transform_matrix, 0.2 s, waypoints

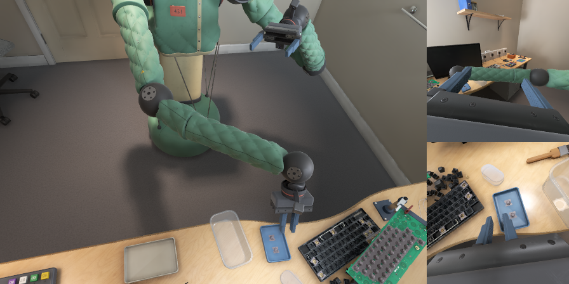R 1064 166 61, 54 -7 -84, -14 -99 -1, 22. L 598 192 368, 70 -71 -7, -70 -67 -23, 110. Camera 1239 -168 822, -56 19 -81, 21 97 8
right matrix: 0.830 -0.140 0.540 1.064 -0.124 -0.990 -0.066 0.166 0.544 -0.013 -0.839 0.061; gripper: 0.022
left matrix: -0.117 -0.703 0.702 0.598 -0.214 -0.672 -0.709 0.192 0.970 -0.233 -0.072 0.368; gripper: 0.110

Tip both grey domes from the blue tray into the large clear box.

right matrix: 0.822 -0.104 0.560 1.062 -0.088 -0.995 -0.057 0.168 0.563 -0.002 -0.827 0.049; gripper: 0.023
left matrix: -0.119 -0.702 0.702 0.598 -0.215 -0.672 -0.709 0.192 0.969 -0.235 -0.071 0.368
